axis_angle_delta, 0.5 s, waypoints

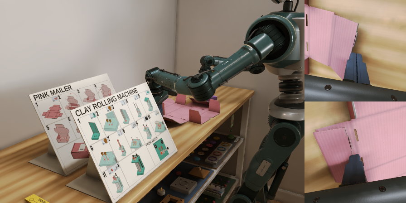R 449 -154 59, 5 25 -97, 12 96 26, 0. L 499 231 60, -4 -25 -97, 12 96 -25, 0. Base. Camera -160 1498 570, 46 -84 -30, -87 -49 2

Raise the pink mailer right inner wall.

right position: 0.8 4.6 2.4; rotation: -0.97 -0.19 0.16 0.1
left position: 0.3 1.3 -1.2; rotation: 0.99 -0.16 0.00 10.2; gripper: 0.5
base: 0.0 0.0 0.0
